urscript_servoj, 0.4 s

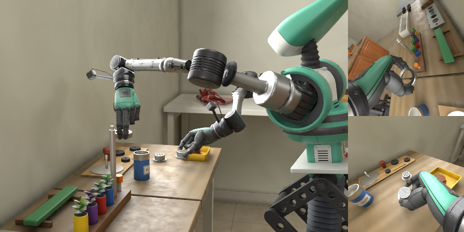R joints 95 9 -107 113 -156 89 -11, 461 132 921, 45 58 -67, 79 -62 0, 21, tips 15 22 124, 15 71 125, 6 44 69, -10 40 61, -21 39 55. L joints 127 42 -125 66 92 -116 140, 531 422 1049, 0 -1 -100, 61 -79 1, 55, tips 15 -12 124, 24 -81 125, 7 -82 125, -10 -43 56, -22 -41 51. Torso joints 237. Base. Camera -210 1548 1364, 44 -88 -19, -89 -45 0
servoj([1.6614, 0.1485, -1.8738, 1.9642, -2.7147, 1.5587, -0.1918]) # right
rq_move(200) # right
set_thumb([0.015, 0.022, 0.124]) # right
set_index([0.015, 0.071, 0.125]) # right
set_middle([0.006, 0.044, 0.069]) # right
set_ring([-0.010, 0.040, 0.061]) # right
set_little([-0.021, 0.039, 0.055]) # right
servoj([2.2100, 0.7355, -2.1756, 1.1500, 1.6116, -2.0166, 2.4355]) # left
rq_move(110) # left
set_thumb([0.015, -0.012, 0.124]) # left
set_index([0.024, -0.081, 0.125]) # left
set_middle([0.007, -0.082, 0.125]) # left
set_ring([-0.010, -0.043, 0.056]) # left
set_little([-0.022, -0.041, 0.051]) # left
set_torso([0.237])
set_base([0.000, 0.000, 0.0000])

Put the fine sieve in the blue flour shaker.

servoj([1.7587, 0.1236, -1.7768, 1.7737, -2.6016, 1.1605, -0.5139]) # right
rq_move(239) # right
set_thumb([0.016, 0.034, 0.121]) # right
set_index([0.017, 0.058, 0.122]) # right
set_middle([0.006, 0.044, 0.065]) # right
set_ring([-0.010, 0.041, 0.057]) # right
set_little([-0.021, 0.040, 0.052]) # right
rq_move(149) # left
set_thumb([0.015, -0.024, 0.123]) # left
set_index([0.023, -0.075, 0.125]) # left
set_middle([0.007, -0.076, 0.125]) # left
set_little([-0.021, -0.041, 0.052]) # left
